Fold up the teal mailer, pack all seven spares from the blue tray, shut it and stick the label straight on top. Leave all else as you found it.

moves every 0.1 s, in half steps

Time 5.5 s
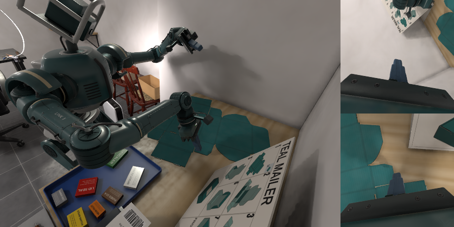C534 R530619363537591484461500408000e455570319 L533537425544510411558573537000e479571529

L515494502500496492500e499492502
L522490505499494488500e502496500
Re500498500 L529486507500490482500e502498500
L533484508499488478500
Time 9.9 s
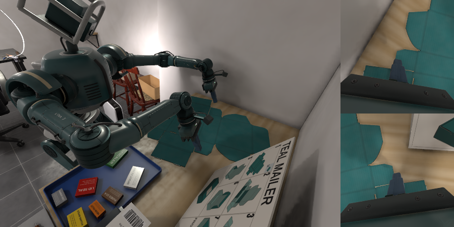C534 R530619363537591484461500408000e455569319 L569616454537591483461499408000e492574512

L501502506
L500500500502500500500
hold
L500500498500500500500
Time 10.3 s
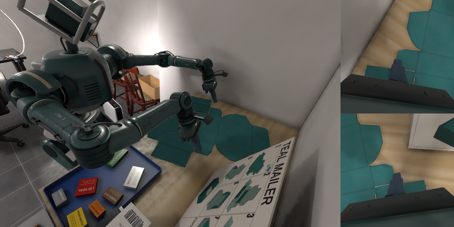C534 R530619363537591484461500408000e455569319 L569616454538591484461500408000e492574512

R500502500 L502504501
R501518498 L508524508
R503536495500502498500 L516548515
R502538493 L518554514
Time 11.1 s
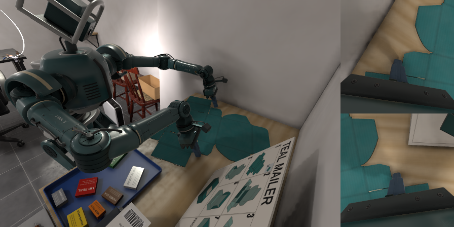C534 R530626362539591484460501408000e455574319 L572626457539591483461500408000e492578511

hold
L500528502501500504500
hold
L500526502
R503512503 L500516498
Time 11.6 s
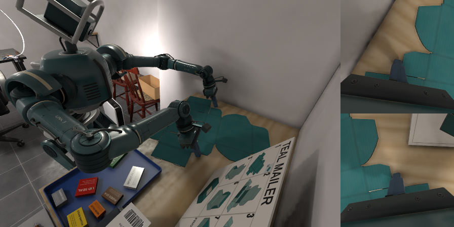C534 R530626362539591484460501408000e455574319 L572626457539591483461500408000e492578511

R504502507 L499504496
R504500507 L499500494
hold
hold
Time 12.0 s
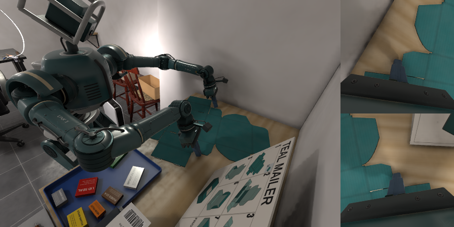C534 R531627363538591484460500408000e455573320 L572626456537591484461500408000e492577511

R502500501
R503500503 L499500496
hold
hold
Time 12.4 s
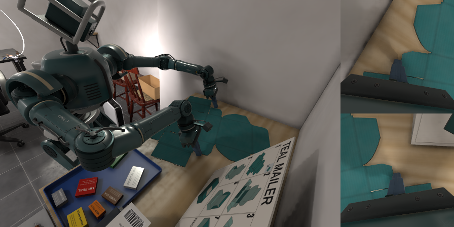C534 R531626363538591484460500408000e456573320 L572626456537591484461500408000e492577510

hold
R500500502 L498500499
L497500497
R501500504 L499500496
R501500506 L499500494
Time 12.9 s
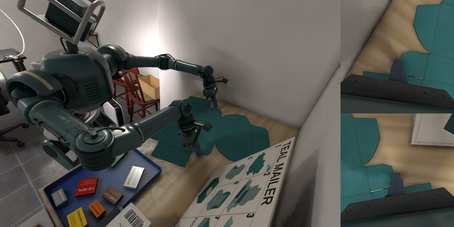C534 R531626363538591484460500408000e456573320 L571626456537591484461500408000e492577510

hold
hold
R501488506 L499490494
R501478506 L498478492
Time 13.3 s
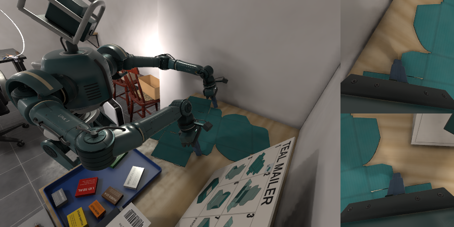C534 R531626363537591483460499408000e456573320 L571626456538591485461500408000e492577510

R504468509 L496468491
R505466511 L495468487
R507462519 L494462483
R508458525 L490456476
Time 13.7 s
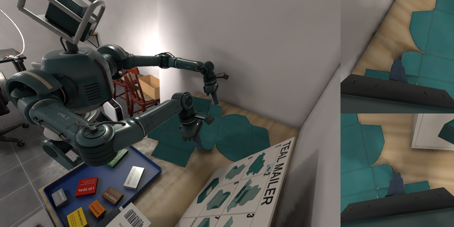C534 R532619365538591483460499408000e457570322 L571619454538591485461500408000e493575510

R513454536 L485454465
R517460545 L481460455
R524474554 L479476448
R525490558 L475492442
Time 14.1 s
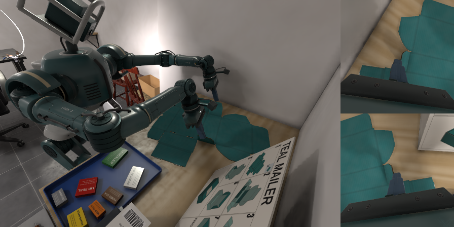C534 R535610373538591483460500408000e461565329 L567610446538591484461500408000e495572507

R526508562504498499500 L474508438497502503500
R527516557506500499500 L475524440495502505500
R523522550507500496500 L479524448493500504500
R519530545509500496500 L479532456491500504500
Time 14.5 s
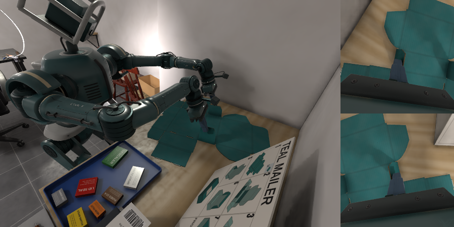C534 R540613385539591487460503408000e465567339 L562612434536591481461496408000e497573502

R515542533511500495500 L484542467489500505500
R510546524511500495500 L490546476489500505500
R505546513509498496500 L495546487491500504500
R501536504507498496500 L498536499495500503500
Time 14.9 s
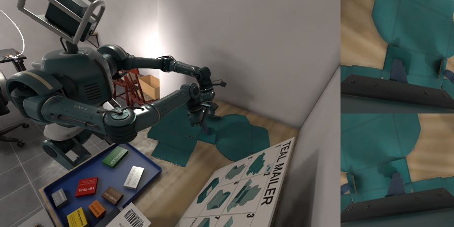C534 R542622390542591493461511409000e466573341 L560621429533591474461488409000e496578501

R486490487495500503500 L501490520508500498500
R467442473483500513500 L498442542521500495500
R438436468486500518500 L481436566523500501500
R414462468495500522500 L464462585517500512500
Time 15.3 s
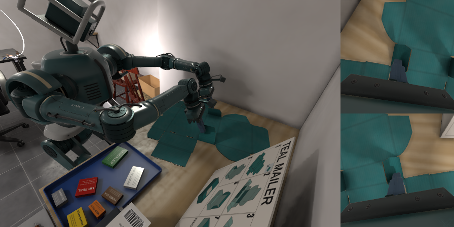C534 R535615386536593487461503408000e465568338 L558614437534593484461498408000e496574505

R404484468503500522500 L457484593513500519500
R398492472508500523500 L451490593512502522500
R398500480510500524500 L445498584510502522500
R399506490511500526500 L437504578510500524500
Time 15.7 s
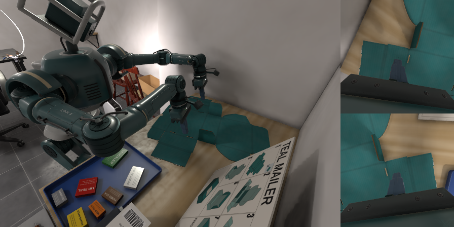C534 R515613380521597492461501408000e459568325 L548612455520598491461500408000e490571516

R402512502511500526500 L431512571510500524500e469490543
R405516509510500524500 L431514561510500524500e470490538
R410516512508500525500 L432514556510500522500
R416516511508500523500 L433516554510500522500
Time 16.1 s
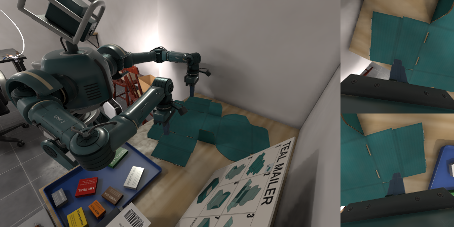C534 R495615381504600499461500408000e455572318 L533615469504600498461500408000e483570525

R428522510507500519500 L444522547507500521500
R438532507508500517500 L454532538506500517500
R462542505505500511500 L472540521504500509500
R484546502 L488544509
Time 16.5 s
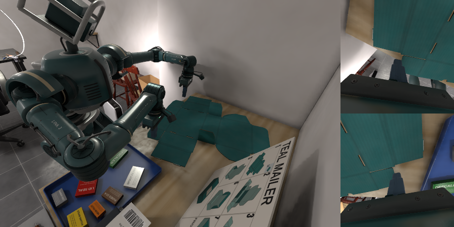C534 R483621383493600503461500408000e451577315 L524621477492600503461500408000e478571530

R498530500 L499530502
L500512500
R500500500
hold
R500502500 L500502500
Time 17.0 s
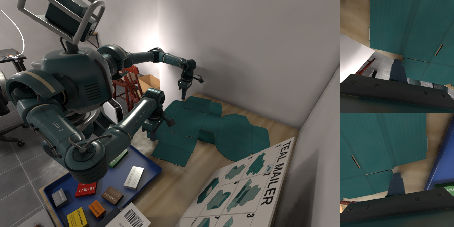C534 R482625383493600503461500408000e451579315 L523625477492600503461500408000e478572530

R503510497 L500510498
R503520497 L500520498
R501516498 L501516498
hold
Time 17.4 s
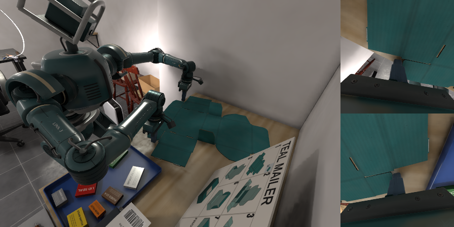C534 R483627383493600503461500408000e451580315 L523627477492600503461500408000e478573530

hold
R500504502 L500502498
R503502505 L499500494
R504500507 L498498492
L499498496
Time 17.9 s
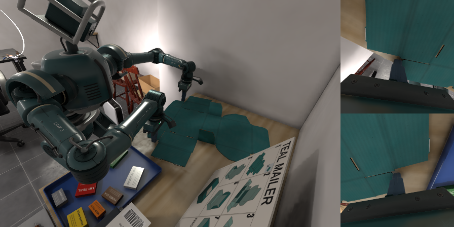C534 R483627383493600503461500408000e451580316 L523627476492600503461500408000e478573530

R500498502
L500500500
R500500502 L500500498
R501500504 L499500496
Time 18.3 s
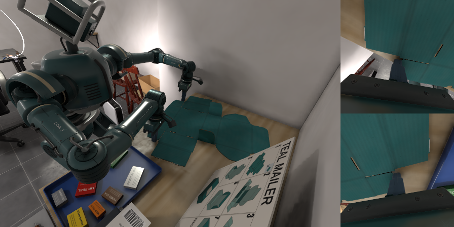C534 R483627383493600503461500408000e451580316 L523627476492600503461500408000e478573530

hold
hold
R501488504 L499490496
R501478504 L499478494
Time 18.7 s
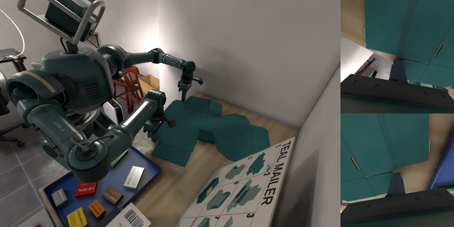C534 R483627384492600503461499408000e452580316 L523627476492600504461500408000e478573529

R504470507 L496470493
R504468509 L495468489
R506460517 L494462483
R510456522 L492458477
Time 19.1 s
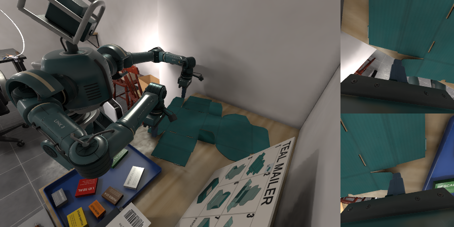C534 R484620385492600502461499408000e453576318 L522620474492600504461500408000e479571529

R515454533e522456523 L485456467
R519460543e527450533 L481460457
R523472552 L477474448
R525488558502500500500 L475490442
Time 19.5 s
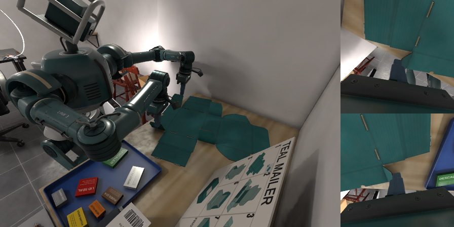C534 R487611393492600503461500408000e459568324 L519611467493600504462501408000e483569525

R525504560504500499500 L474506438497500503500
R524514556506500499500 L475522440495500505500
R523526550507500496500 L476536446491502506500
R519532545509500496500 L478534454489502505500
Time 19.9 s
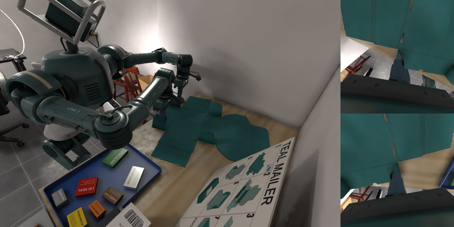C534 R492614405493600506461503408000e463570334 L514614455490600500461497408000e487571520

R515540533511500495500 L483540465489500505500
R512544524511500495500 L490544476489500505500
R505546513511500495500 L495546487489500505500
R501538504507500496500 L500538498
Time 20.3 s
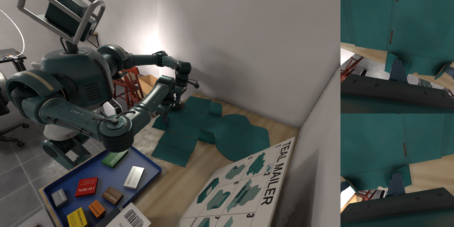C534 R495621410496599513461510408000e463575335 L512621449487599493461489409000e487576520

R496504493498500500500 L506496509503500497500
R488464486489500505500 L516452515515500492540
R481444488485500506500 L533438510516500490540e521470476
R473446492485500506500 L550450502512500491540e524470471
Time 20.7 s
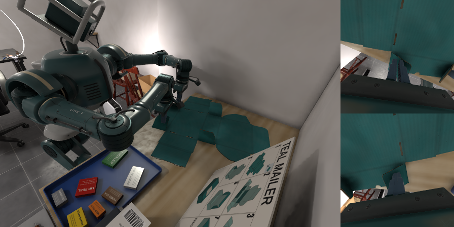C534 R493620408495599510461507408000e464572336 L514618451490599498461494408006e488573518

R463456499489500505500 L562470493506500492540
R452470506 L568486485502500493540
R449478509 L571494480498500492540
R449486511 L567498479496500493540
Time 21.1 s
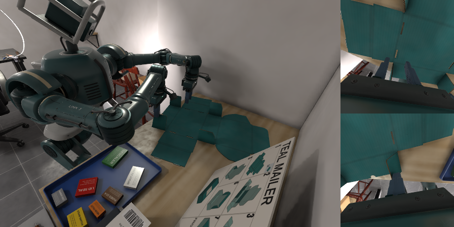C534 R483611409493600504461501408000e464568336 L529612448496600501461500408046e493570510

R453498510498500499500 L562506483497500495540
R459510508497500497500 L554518485499500494540
R474524502497500495500 L534534489499500496540
R487534497498500492500 L515544494500500498537
